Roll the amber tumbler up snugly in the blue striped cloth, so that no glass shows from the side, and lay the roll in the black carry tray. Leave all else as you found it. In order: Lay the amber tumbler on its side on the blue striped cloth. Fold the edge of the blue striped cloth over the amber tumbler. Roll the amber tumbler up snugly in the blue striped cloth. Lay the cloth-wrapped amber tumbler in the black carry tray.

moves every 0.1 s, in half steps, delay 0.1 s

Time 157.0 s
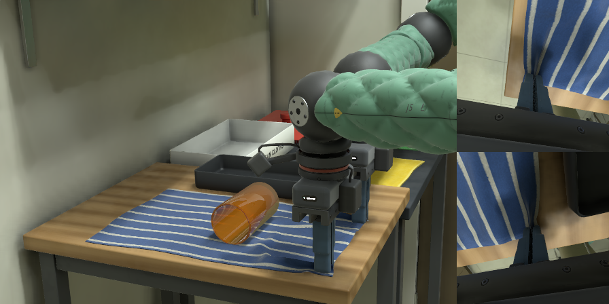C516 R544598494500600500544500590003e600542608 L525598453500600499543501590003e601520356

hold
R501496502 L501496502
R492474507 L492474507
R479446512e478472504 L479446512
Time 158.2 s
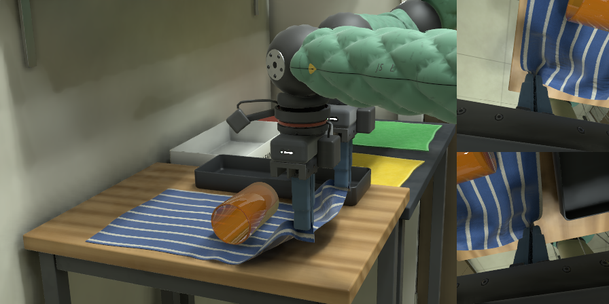C516 R538584497500600500544500590002e595536610 L519584456501600500543500590002e594518356

hold
R504496500
L502498499
R504496500
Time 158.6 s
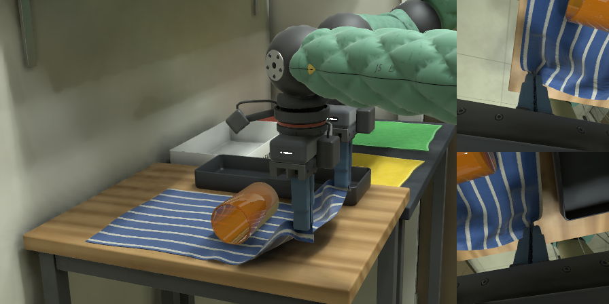C516 R538584497500600500544500590002e595536610 L519584457501600500543500590002e594518356

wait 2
L503498501
R491490505 L492490507
R470476516 L472474517
R452466525500498500500 L454462524499500503500
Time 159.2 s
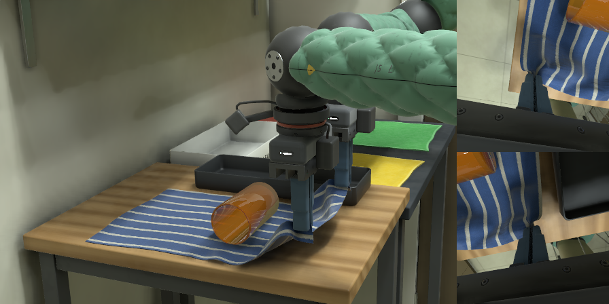C516 R538583497500600500544500590002e595536610 L518584457501600500543500590002e593518357

R446464527 L447462529
R444466528e476466499 L445466530
R444472528e477466496 L444472528
R443480530 L442478528
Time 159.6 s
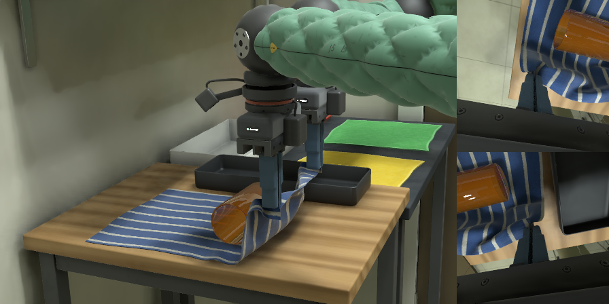C516 R526577503500600500543500590002e592530611 L507577462500600499543501590002e580516360

R441486531 L441486531
R442498528 L443496530
R439506530 L441504529
R441516531 L441514529
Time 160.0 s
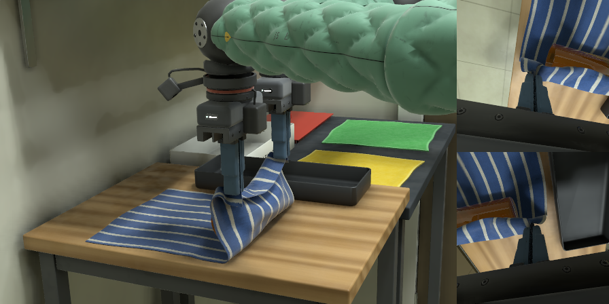C516 R514575509500600500543500590002e589525611 L495575468500600499543501590002e566514365

R447526529e487490482 L446526527
R455536523e490494478 L455536523
R468544517 L469544518
R482546509 L483544511
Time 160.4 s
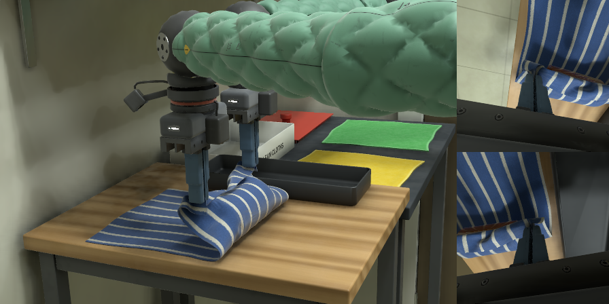C516 R502581514500600500543500590002e587524609 L483581474500600499543501590002e556514371

R495544504 L495544504
R503538501 L502540499
R508538499 L509540496
R511532502500500500506 L508530493500498500510
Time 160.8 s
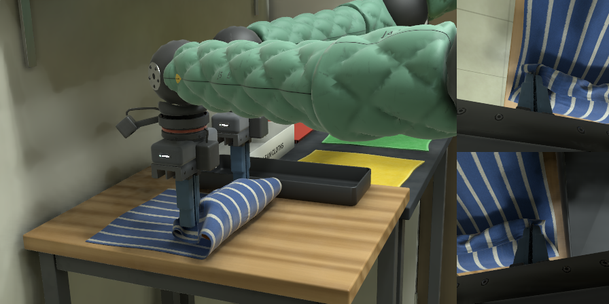C516 R499590515500600500543500590003e588527606 L480590475500600500543500590002e555519374

R509518507 L505520490498498501507
R507502508500500500513 L499502492498500501514
R507496508 L499494492
R508496510500500500508 L498494490500500500508
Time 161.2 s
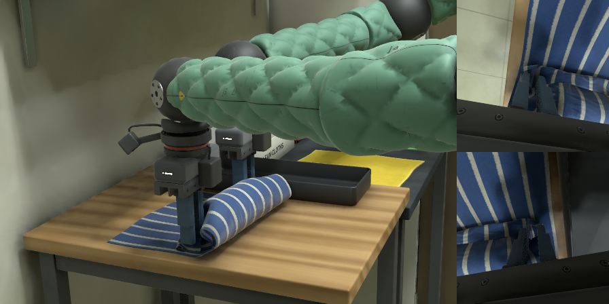C516 R500595516500600500543500590015e590529606 L480595474500600500543500590016e556521375

R508496510 L498494490
R506476510e490486502 L498476494
R502442510 L497442499
R501416515 L499416503
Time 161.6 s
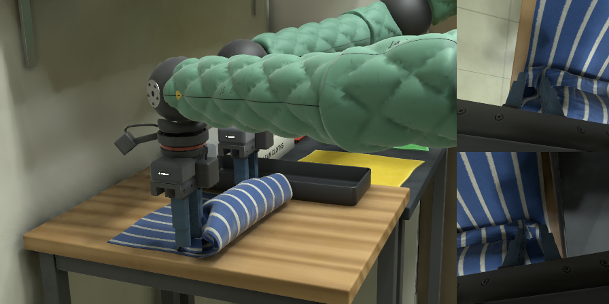C516 R501594518500600500543500590024e590529609 L479593472500600500543500590024e556519374

R507410519 L505408507
R526422529500500500531 L527422513500500500540
R554446541e516488552 L559450527498500501540
R578472554e533500569 L586476535498500501540
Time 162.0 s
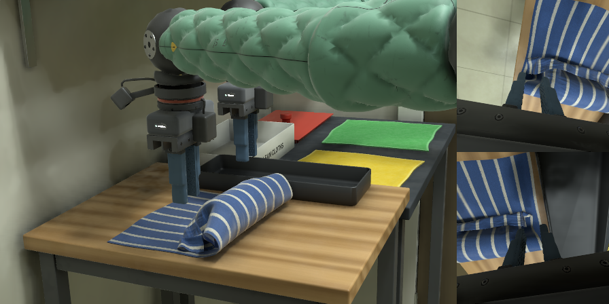C516 R503577522500600500543500590023e589523616 L480577474500600500543500590024e554512371

R589486560 L600490539498500501540
R591494559500500500500 L600504537498500501519
R591498559 L595520534498500501500
R593498559e556512568 L575540527498500501500
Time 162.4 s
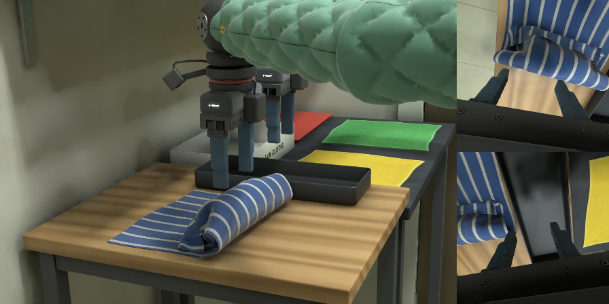C516 R519573533499600500543501590054e599525632 L499575481499600498543502590075e557514370

R592498557e557508566 L540562515498500501500
R593498559e562506566 L517580504498500501500
R593498559e566506565 L504586500498500501500
R593498559e567504564 L504568499
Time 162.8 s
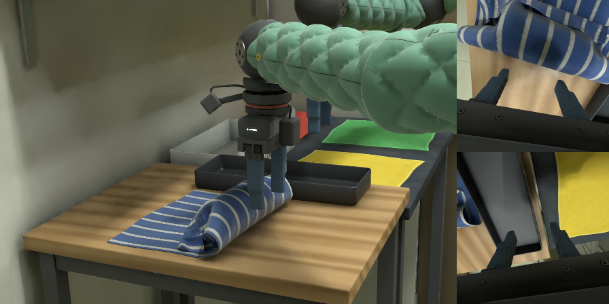C516 R538573546499600500543500590054e612527648 L509587485498600497543504590075e560521372

R596498560 L503534501
R576496548
R542496525
hold
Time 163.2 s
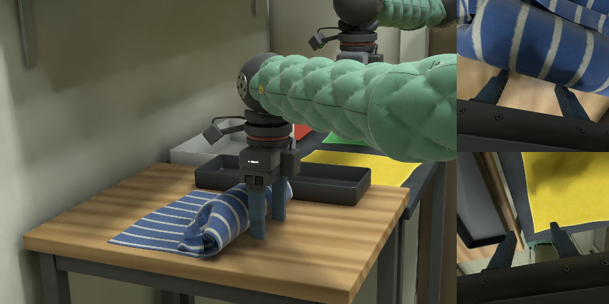C516 R555573557499600500543501590054e627527661 L509596485498600496543504590075e562525373

hold
L501498497
hold
hold
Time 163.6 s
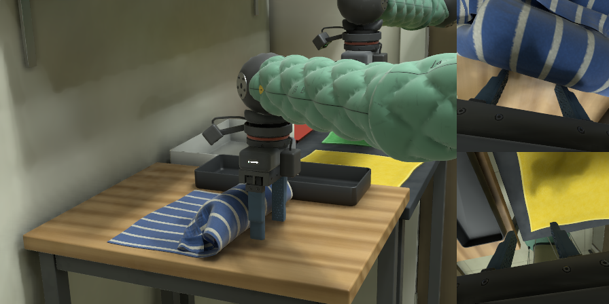C516 R556573558500600500543500590054e627527661 L509596485498600497543504590075e562525373

R505496502
hold
hold
hold
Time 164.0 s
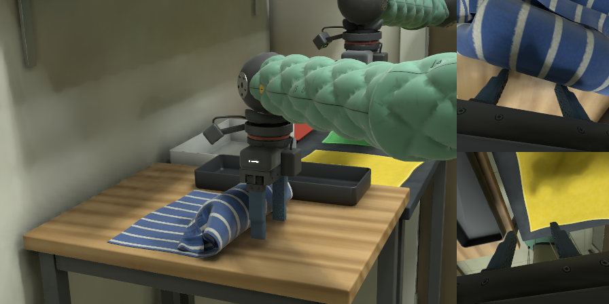C516 R556573558500600500543500590054e628527662 L509596485498600496543504590075e562525373

L490476502500506500500
L477458507500510500500
L467450515500508500500
L465456520
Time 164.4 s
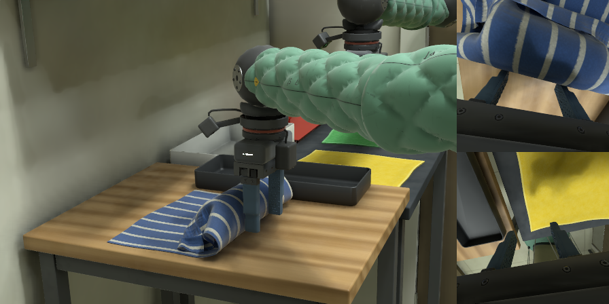C516 R556573558500600500543500590054e627527662 L506592486498600497546504589075e560523374

L460462524
L457468523
L454474526
L454480526
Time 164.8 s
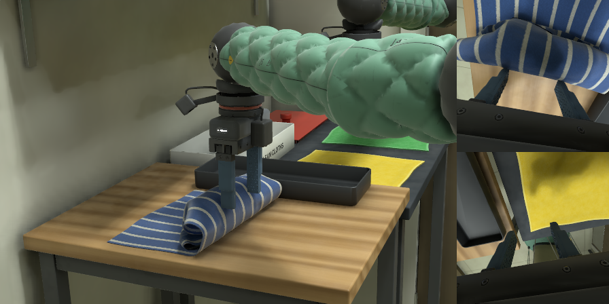C516 R556573558500600500543500590054e628527662 L498585490498600497547504588075e553523378

L453486529
L453490529
L454496526
L457498523
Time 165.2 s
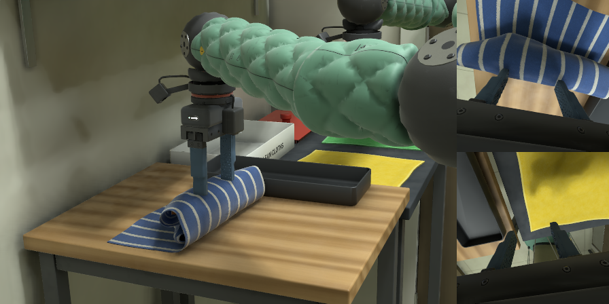C516 R556573558500600500543500590054e627527662 L488582496498600497547504588075e547527386

L469500518
L477496513
L488476507
L500458500
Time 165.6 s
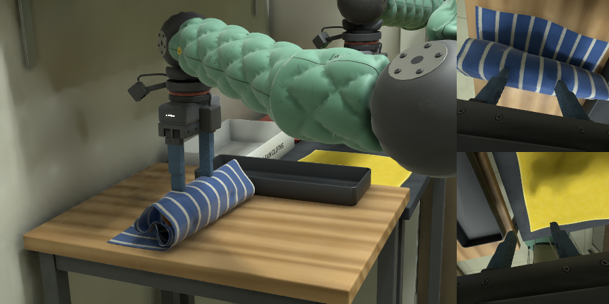C516 R556573558500600500543500590054e627527662 L480582500498600497547504588075e543530392

L534462483
L568484465
L580508458
L575526461
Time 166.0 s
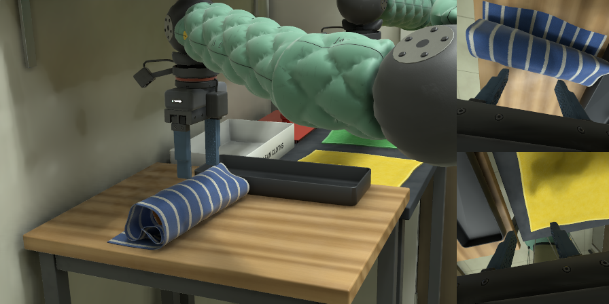C516 R556573558500600500543500590054e627527662 L485576497498600497547504588075e545525386

L550548474
L527566486
L509578496
L504574500
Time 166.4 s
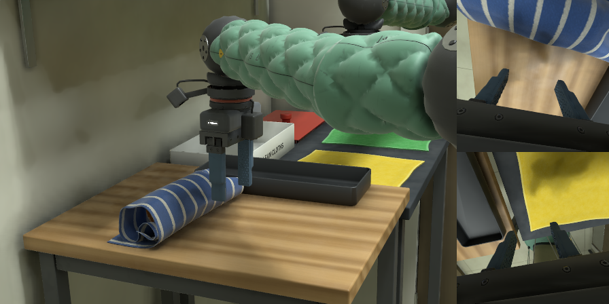C516 R557573558500600500543500590054e628527662 L496585491498600497547504588075e552524380

L503544501
L504512499
Le501512508
hold
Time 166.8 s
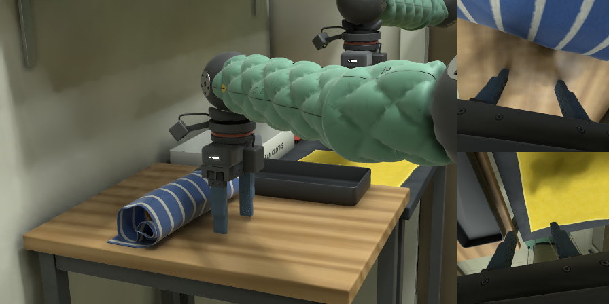C516 R556573558500600500543500590054e627527662 L496596491498600497547504588075e554528381

hold
hold
hold
hold
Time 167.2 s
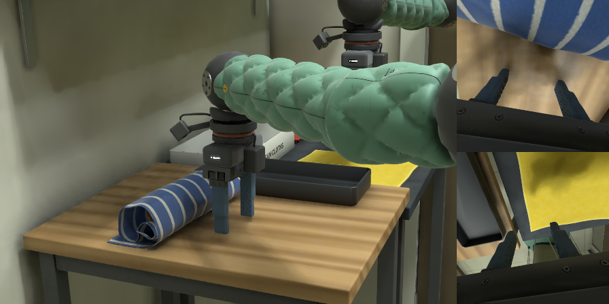C516 R556573558500600500543500590054e627527662 L496596491498600497547504588075e554529381

L488478507500504500500
L473460514500506500500
L463450521
L464458522500502500500
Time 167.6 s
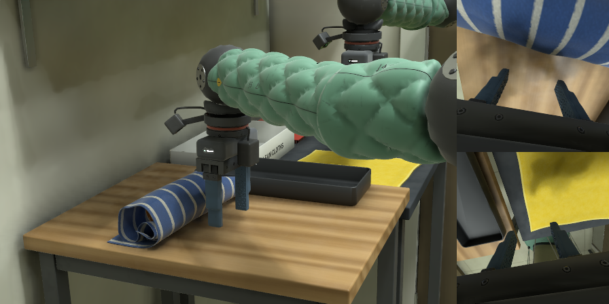C516 R556573558500600500543500590054e628527662 L493592493498600497549504587075e552528382

L460462524
L459466527
L457474527
L453478529
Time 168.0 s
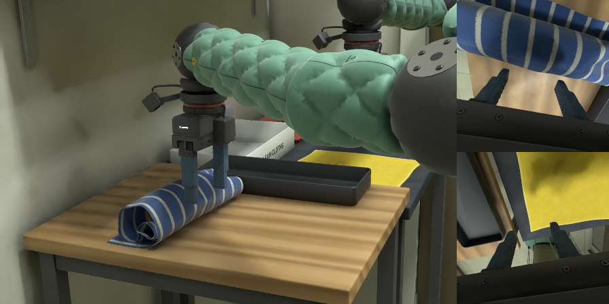C516 R556573558500600500543500590054e627527662 L484585497498600497550504587075e546529388

L451484529
L451488529
L455494528
L458496525
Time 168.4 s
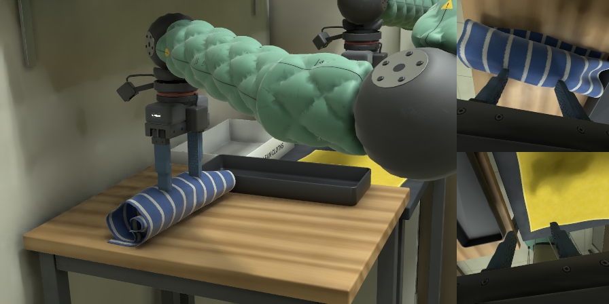C516 R556573558500600500543500590054e627527662 L474582503498600497550504587075e540532397

L467498521
L479492517
L488474509
L498458505
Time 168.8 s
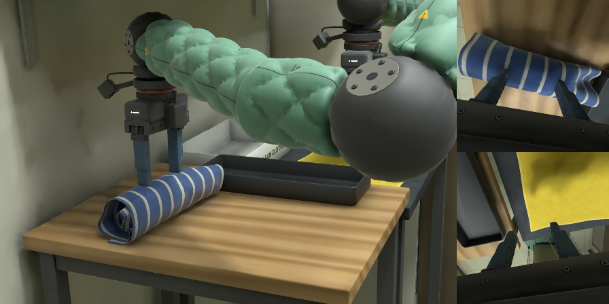C516 R556573558500600500543500590054e627527662 L466582508498600497550504587075e536535404

L518466508504500499500
L535486514507508495535
L530500512505544496500
L513498506502584499500
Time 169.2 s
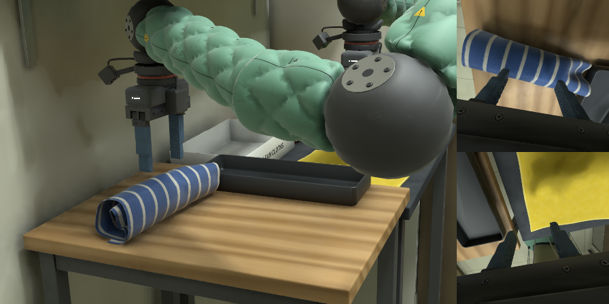C516 R556573558500600500543500590054e627527662 L469577510500600499551501586075e536534403

L503496501500606500500
L502496499500610500500
L502496499500608500500
L504496500500610500500
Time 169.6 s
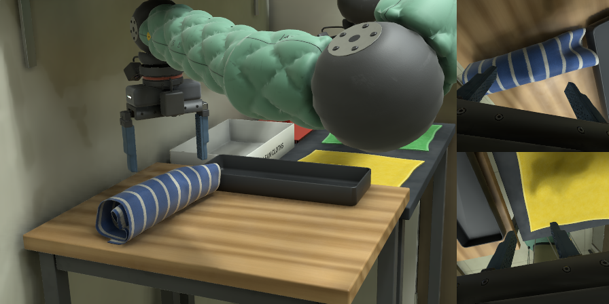C516 R556573558500600500543500590054e627527662 L470577511500600500593500536110e531525400

L504496500500610500500e484476502
L504496500500602500500
L502496499500566500500
L502496499500526500500
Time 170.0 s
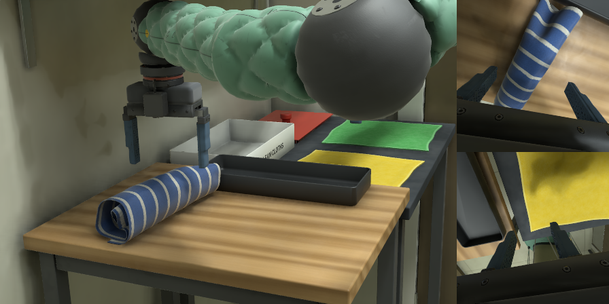C516 R556573558500600500543500590054e628527662 L470577511500600500592500461110e528517398

hold
hold
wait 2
L504494500
hold
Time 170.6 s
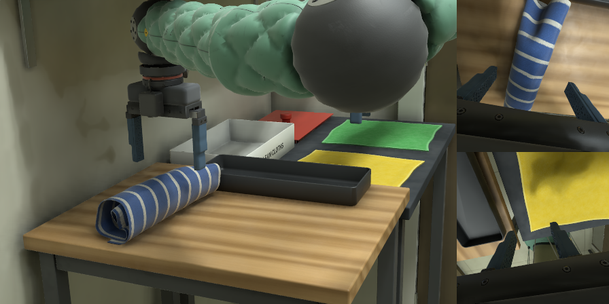C516 R556573558500600500543500590054e628527662 L470577510500600500587500450110e527516398

hold
hold
L495518504502508499500
L490540506502512499500
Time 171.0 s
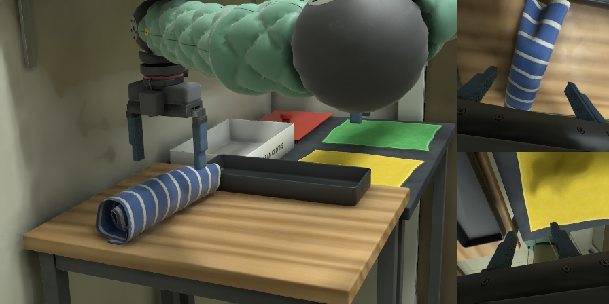C516 R556573558500600500543500590054e628527662 L470577511500600500587500450110e527516398

L491550505500510500500
L497546503
L501544502
L504540499
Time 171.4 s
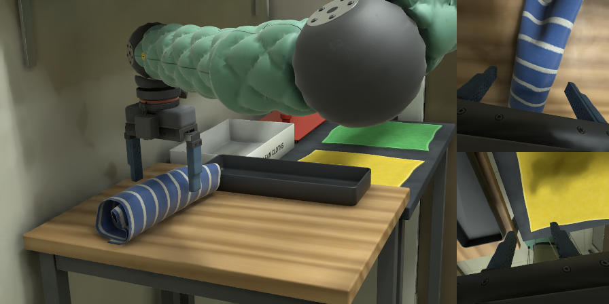C516 R556573558500600500543500590054e628527662 L468587512501600500584500445110e528520400

L504524499
L504508500
hold
L504496500500500500460
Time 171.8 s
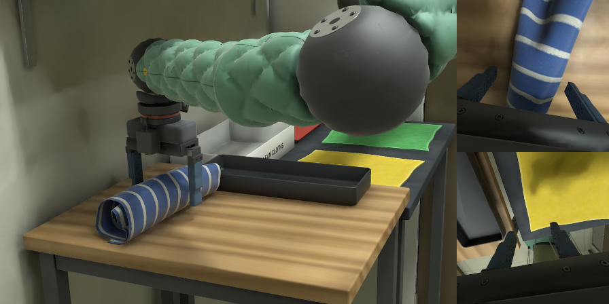C516 R556573558500600500543500590054e628527662 L468592512500600500584500445110e529522401

L502496499500500500460
L502496499501500502460
L502496499501500502460
L504496499500500500460
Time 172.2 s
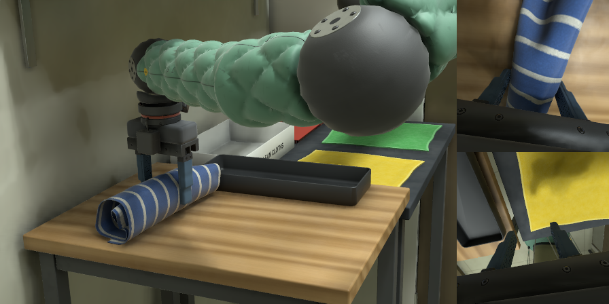C516 R556573558500600500543500590054e628527662 L468592512500600500584500445070e529522401

L502496499500500500460
L503496501500500500490
L503496501500500500490
L504496500500500500490
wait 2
L502496499
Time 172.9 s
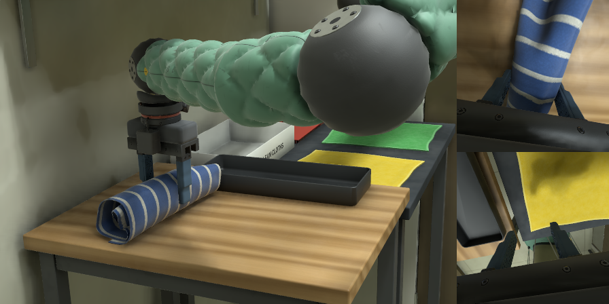C516 R556573558500600500543500590054e628527662 L468592512500600500583500445063e529522401

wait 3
L502468499
L502438499
L502420499
L504424500
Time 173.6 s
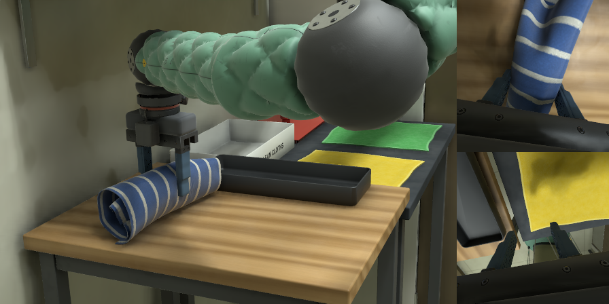C516 R556573558500600500543500590054e628527662 L468587511500600500584500445063e528520400

L503446501
hold
hold
hold
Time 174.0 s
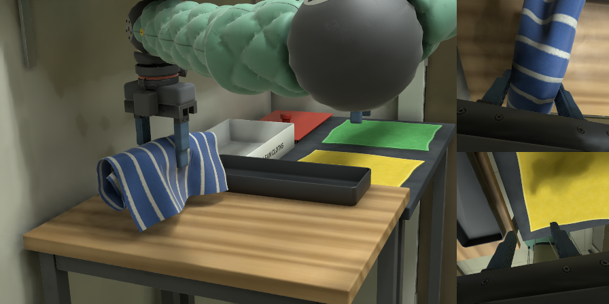C516 R556573558500600500543500590054e628527662 L468577512500600500583500445063e526516399

hold
hold
hold
hold
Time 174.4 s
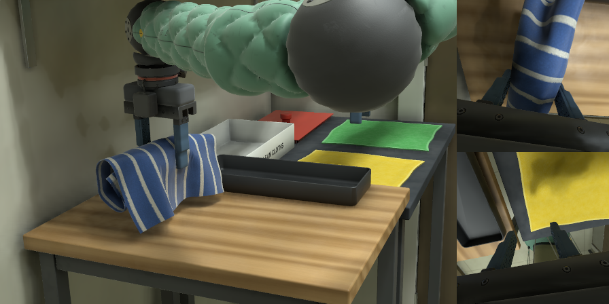C516 R556573558500600500543500590054e628527662 L468577512500600500583500445063e526516399

hold
hold
hold
hold
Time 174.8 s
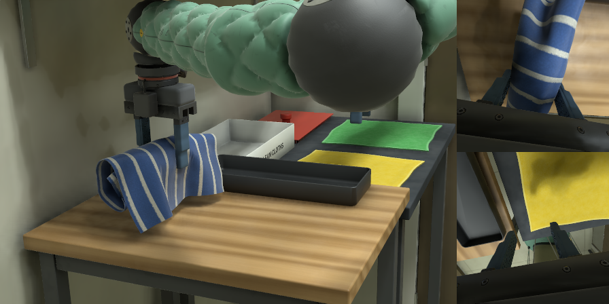C516 R556573558500600500543500590054e628527662 L468577512500600500583500445063e526516399

hold
hold
hold
hold
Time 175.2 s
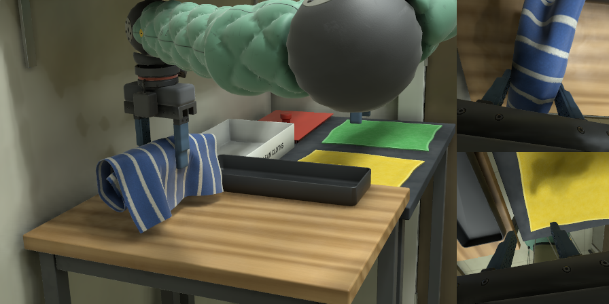C516 R556573558500600500543500590054e628527662 L468577512500600500583500445063e527516399

hold
L515494499500484500500
L525494497500468500500
L529496497500460500500
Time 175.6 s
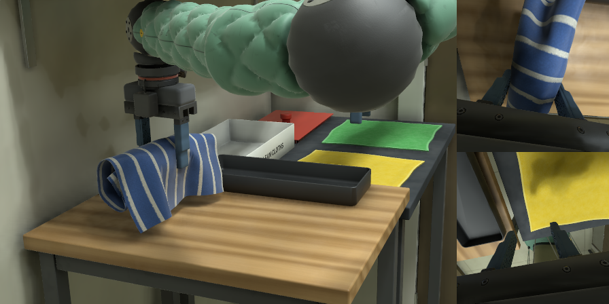C516 R556573558500600500543500590054e628527662 L469577512500600500585500448063e527516399

L527494498500460500500
L529496497500460500500
L529496497500460500500e512524504
L529496497500460500500
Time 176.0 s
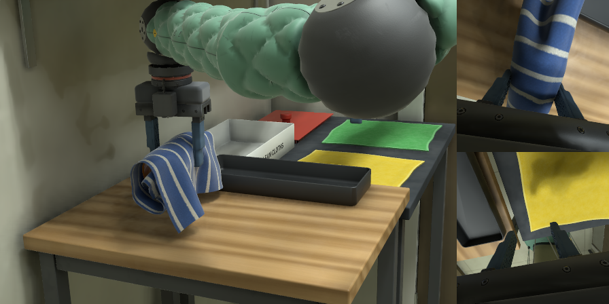C516 R556573558500600500543500590054e628527662 L474577511500600501597500474063e529517397

L529496497500460500500
L529494497500460500500
L529496497500460500500
L529496497500460500500
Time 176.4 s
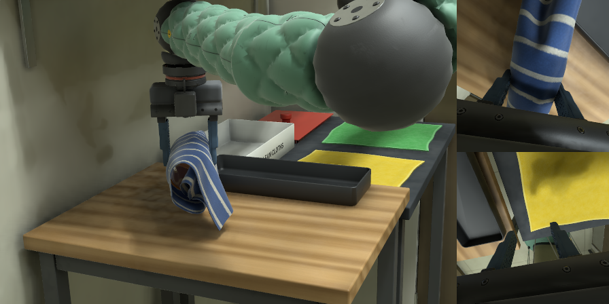C516 R556573558500600500543500590054e628527662 L480577510500600501600500503063e532520395

L527496498500460500500
L527496498500460500500
L529496497500460500500
L529494497500458500500
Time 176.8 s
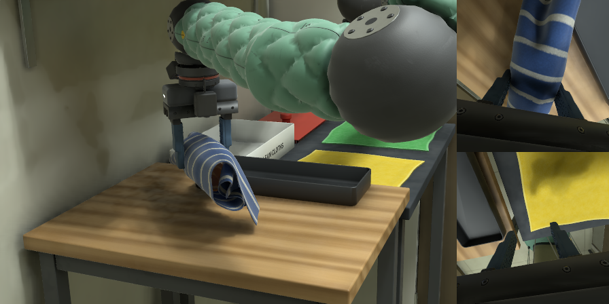C516 R556573558500600500543500590054e628527662 L485577510500600500595500531063e535522394

L529496497500460500500
L529494497500460500500
L531496497500460500500
L529496497500460500500e519534510
